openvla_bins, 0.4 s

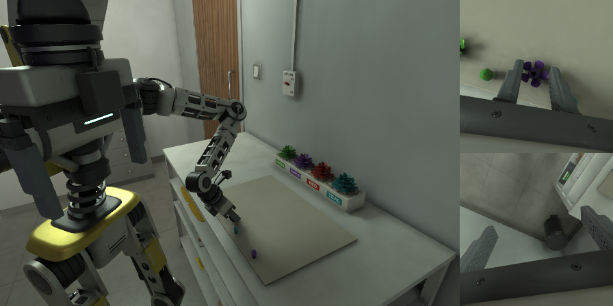R -146 25 282, 5 91 41, 38 -40 83, 110. L 12 215 856, 50 62 61, 54 32 -78, 33. Base. Camera 583, -5 -91 -41

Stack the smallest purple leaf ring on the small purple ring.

128 128 128 128 128 128 255 145 111 138 128 129 128 66 128 128 128
